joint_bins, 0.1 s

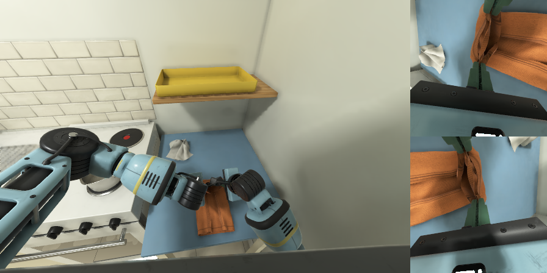R joints 17 10 -28 120 8 -88 -66, 425 -98 905, 54 22 -81, 82 8 56, 2. L joints 93 12 -118 111 37 -73 30, 414 6 905, 56 -8 -82, -83 -7 -56, 2. Torso joints 514. Base. Head -3 40. Camera 101 -4 1449, 76 -4 -64, -5 -100 0

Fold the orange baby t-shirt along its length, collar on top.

125 129 128 131 127 130 129 3 127 127 128 130 126 125 131 4 128 128 128 128 128 128
